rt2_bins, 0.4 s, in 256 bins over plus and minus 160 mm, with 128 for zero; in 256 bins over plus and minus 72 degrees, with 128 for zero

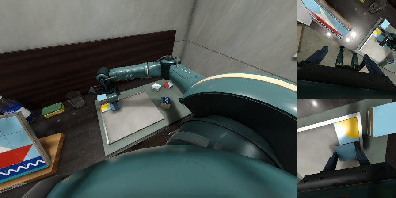R 509 -190 36, 0 -1 -100, 96 -29 1, 54. L 462 122 375, 0 0 -100, 1 -100 0, 110. Base. Head -45 46. Camera 87 -57 499, 49 -49 -72, -70 -71 0

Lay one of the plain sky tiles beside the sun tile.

0 128 129 126 128 127 128 95 128 128 128 128 128 128 0 128 128 128 128 128
